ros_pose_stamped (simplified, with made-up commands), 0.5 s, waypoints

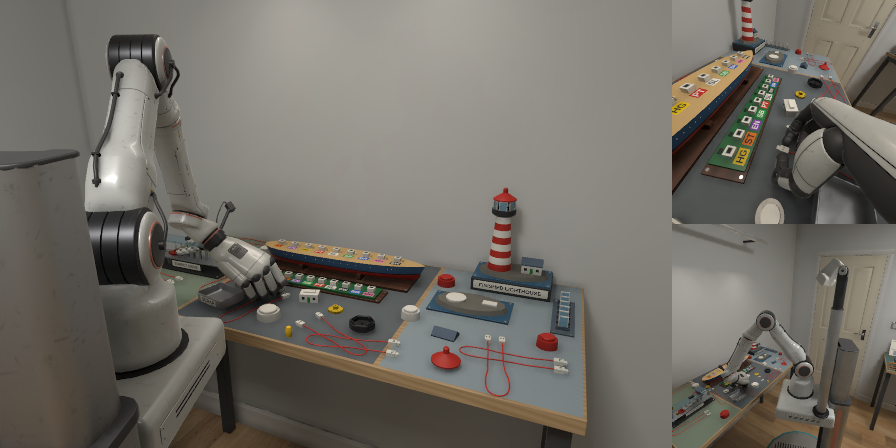R 549 -95 -1, 37 -20 -91, -47 -88 0, 5, tips 25 48 154, 26 86 157, 9 62 105, -14 57 94, -30 55 84. Base. Camera -574 -410 534, 95 11 -29, 11 -99 -2
pose: {position: {x: 0.5490, y: -0.0953, z: -0.0007}, orientation: {x: 0.948, y: -0.235, z: 0.207, w: 0.053}}
gripper: {position: 0.0046}
thumb: {thumb_x: 0.0246, thumb_y: 0.0480, thumb_z: 0.1545}
index: {index_x: 0.0261, index_y: 0.0861, index_z: 0.1568}
middle: {middle_x: 0.0086, middle_y: 0.0617, middle_z: 0.1050}
ring: {ring_x: -0.0138, ring_y: 0.0566, ring_z: 0.0937}
little: {little_x: -0.0303, little_y: 0.0553, little_z: 0.0843}
base: {forward: 0.0000, left: 0.0000, turn_left: 0.000}

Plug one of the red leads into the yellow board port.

pose: {position: {x: 0.5461, y: -0.0937, z: -0.0021}, orientation: {x: 0.948, y: -0.239, z: 0.202, w: 0.050}}
gripper: {position: 0.0050}
thumb: {thumb_x: 0.0246, thumb_y: 0.0481, thumb_z: 0.1545}
index: {index_x: 0.0249, index_y: 0.0851, index_z: 0.1568}
middle: {middle_x: 0.0083, middle_y: 0.0613, middle_z: 0.1048}
ring: {ring_x: -0.0138, ring_y: 0.0566, ring_z: 0.0931}
little: {little_x: -0.0297, little_y: 0.0552, little_z: 0.0840}
base: {forward: -0.0002, left: -0.0005, turn_left: 0.000}
